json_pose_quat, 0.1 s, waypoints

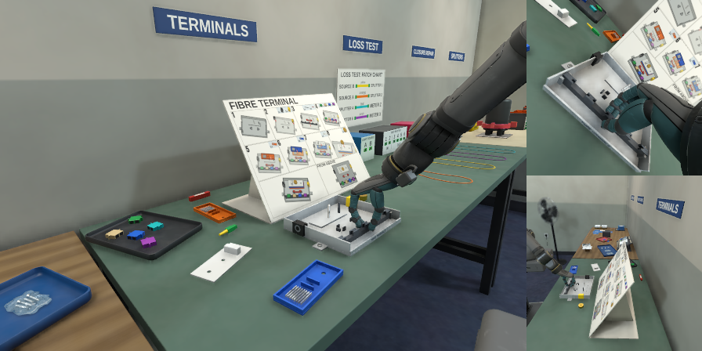R 387 -321 22, -1 4 -100, 99 -11 -1, 11, tips 13 26 105, 19 50 105, 6 50 105. Base. Camera 174 239 292, 63 -73 -27, -76 -65 -5
{"arm": {"position": [0.387, -0.321, 0.022], "rotation": [0.017, -0.745, -0.667, -0.011], "gripper": 0.011, "thumb": [0.013, 0.026, 0.105], "index": [0.019, 0.050, 0.105], "middle": [0.006, 0.050, 0.105]}, "base": [0.000, 0.000, 0.000]}

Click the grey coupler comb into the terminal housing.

{"arm": {"position": [0.388, -0.321, 0.023], "rotation": [0.013, -0.745, -0.667, -0.007], "gripper": 0.023, "thumb": [0.013, 0.021, 0.104], "index": [0.020, 0.055, 0.105], "middle": [0.005, 0.057, 0.105]}}
